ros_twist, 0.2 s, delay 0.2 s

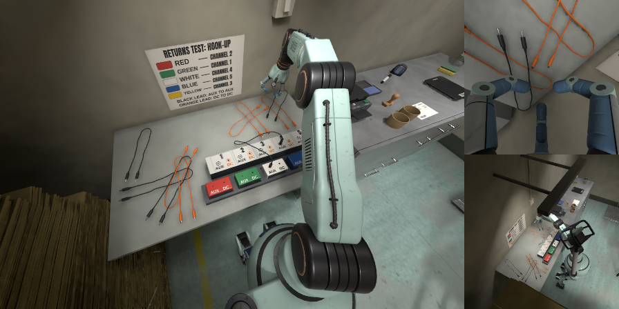R 663 -232 988, 21 5 -98, 93 29 22, 40, tips 0 -28 132, 24 14 132, -24 14 132. Base. Camera 39 189 1503, 51 -17 -85, -31 -95 0

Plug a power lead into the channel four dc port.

twist: {linear: {x: 0.012, y: -0.002, z: -0.091}, angular: {x: -0.23, y: 0.11, z: 0.30}}
gripper: {position: 0.040}
thumb: {thumb_x: 0.000, thumb_y: 0.000, thumb_z: 0.000}
index: {index_x: 0.000, index_y: 0.000, index_z: 0.000}
middle: {middle_x: 0.000, middle_y: 0.000, middle_z: 0.000}
cmd_vel: {linear: {x: 0.000, y: 0.000}, angular: {z: 0.00}}
